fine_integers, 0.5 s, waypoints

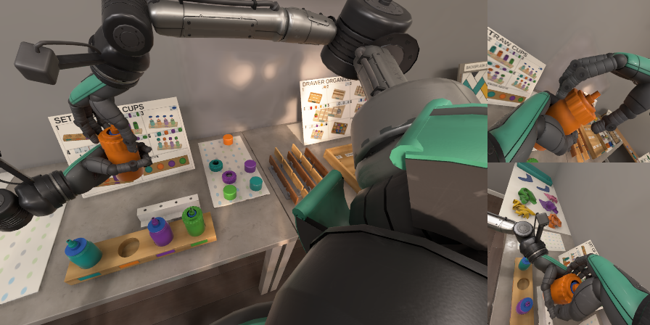R 451 -94 385, 2 3 -100, 90 44 3, 67, tips 15 6 125, 21 87 126, 4 88 125, -13 88 122, -28 90 109. L 440 -132 331, -54 -83 -10, -84 54 2, 12, tips 15 -27 122, 22 -61 124, 5 -49 122, -12 -55 120, -27 -67 108. Base. Head -44 42. Camera 66 -59 613, 52 -51 -68, -70 -72 1
45079,-9428,38546,16637,26633,530,6662,1504,591,12468,2115,8743,12557,385,8763,12525,-1289,8809,12204,-2761,8976,10904,43991,-13153,33134,8327,-15046,7332,1236,1506,-2718,12233,2157,-6051,12444,476,-4856,12215,-1220,-5455,12047,-2745,-6742,10811,0,0,0,-7731,7411

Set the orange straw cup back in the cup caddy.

44927,-9680,38655,10036,29749,710,6656,1463,597,12470,2111,8714,12614,398,8709,12517,-1289,8887,12204,-2800,9019,10916,43803,-12972,33219,7824,-15213,6863,0,1710,-5281,11468,2068,-4841,12113,446,-4604,12022,-1219,-5157,11860,-2623,-6590,10795,-29,16,-2,-7711,7412
